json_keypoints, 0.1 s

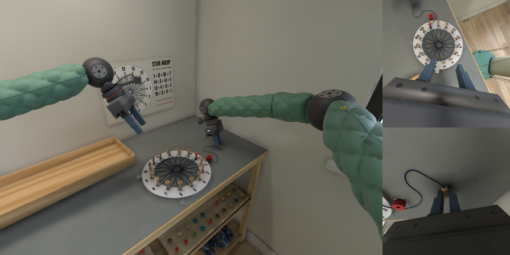R 944 -232 17, -20 -28 -94, 80 -61 1, 14. L 738 114 253, -3 -49 -87, -100 5 0, 51. Base. Head -6 28. Camera 156 -8 550, 88 -9 -47, -10 -100 0
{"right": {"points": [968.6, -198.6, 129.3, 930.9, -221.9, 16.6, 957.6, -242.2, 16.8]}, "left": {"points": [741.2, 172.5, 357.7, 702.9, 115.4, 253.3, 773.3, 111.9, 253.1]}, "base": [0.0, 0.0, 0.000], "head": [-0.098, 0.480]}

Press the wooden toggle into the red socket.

{"right": {"points": [966.9, -200.9, 146.7, 935.1, -226.5, 33.4, 951.0, -238.6, 33.5]}, "left": {"points": [741.6, 172.6, 357.4, 703.3, 115.5, 252.9, 773.7, 112.0, 252.8]}, "head": [-0.100, 0.480]}
